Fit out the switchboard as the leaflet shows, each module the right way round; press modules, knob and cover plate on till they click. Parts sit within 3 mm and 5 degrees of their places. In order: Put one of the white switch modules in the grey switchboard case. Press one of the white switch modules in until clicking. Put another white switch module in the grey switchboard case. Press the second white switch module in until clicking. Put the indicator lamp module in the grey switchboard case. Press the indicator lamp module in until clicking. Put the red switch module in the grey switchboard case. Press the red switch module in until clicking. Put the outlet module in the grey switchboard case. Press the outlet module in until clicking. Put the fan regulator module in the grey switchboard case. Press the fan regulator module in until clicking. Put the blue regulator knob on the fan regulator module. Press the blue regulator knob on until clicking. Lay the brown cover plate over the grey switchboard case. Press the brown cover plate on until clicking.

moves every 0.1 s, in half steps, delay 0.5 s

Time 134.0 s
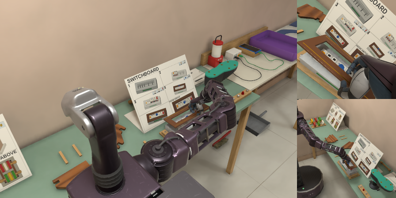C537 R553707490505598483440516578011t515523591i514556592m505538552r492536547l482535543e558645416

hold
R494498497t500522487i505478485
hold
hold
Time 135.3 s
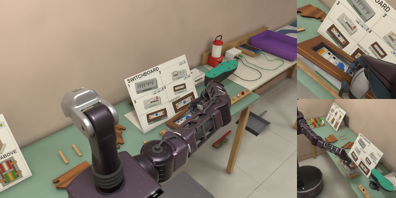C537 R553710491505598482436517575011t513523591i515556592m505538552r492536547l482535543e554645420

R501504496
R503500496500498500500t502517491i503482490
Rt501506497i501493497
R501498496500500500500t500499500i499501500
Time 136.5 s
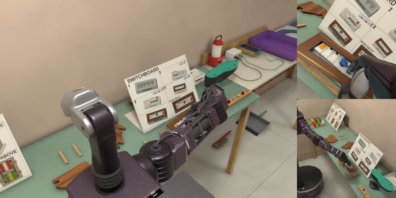C537 R554715491504598482436517575017t512519591i514560592m505538553r492536547l482535543e551647423

hold
hold
R496488497t500491503i499512504r500500501l501500501
R496478497t500486510i499518513l501500501
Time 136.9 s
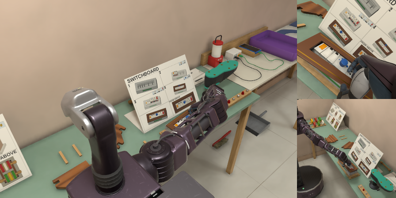C537 R554716491504598482436517575020t513517590i514562591m505538559r492535552l482533547e551647423

R494476497504500501500t500483513i500514512l500500501
R488478498510500502500i500508506r500499501l500500501
R484482499518498503500
R480488500521498506500
R475494502519500505500
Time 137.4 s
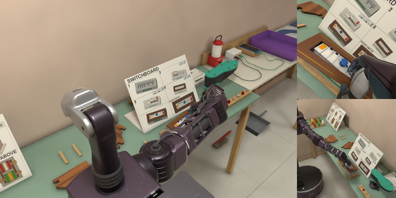C537 R554715491504598482436517575022t513515591i513564593m505537562r492534554l482533548e551647423

R471498503515500505500
R469504505
R468508507
R475514506
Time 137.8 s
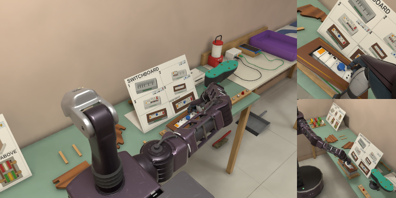C537 R552711491503599488435511575047t513499604i513580604m505537562r492534556l482533549e556645418

R485516503498500498500
R492512501
R496508499498498500500
R500508500
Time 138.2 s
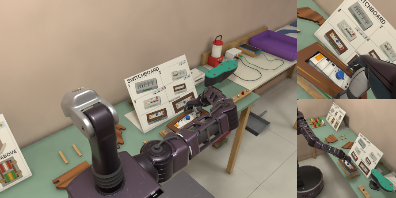C537 R547711493500600499435500576047t513499604i512580604m505537562r492533556l482533549e559645414

R504508503
R508508503
R510508504t498500500i500501501
hold
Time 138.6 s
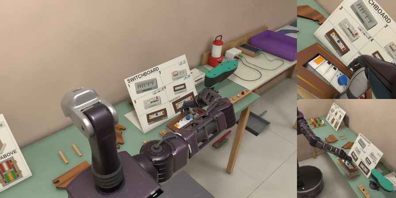C537 R543713494501600499435501576048t513498604i512580604m505537562r492533556l482533549e557645417

hold
Rt497501499
Ri499499500
hold
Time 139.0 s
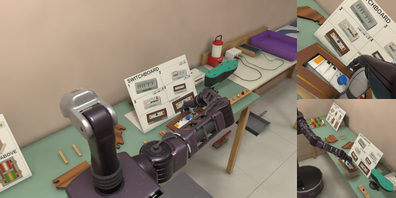C537 R544713494500600499434501575048t514498604i513580604m505537562r492533556l482533549e556646418

Rt496501500
Ri499498500
R500506502500502498500t497502500
R498506502500504498500
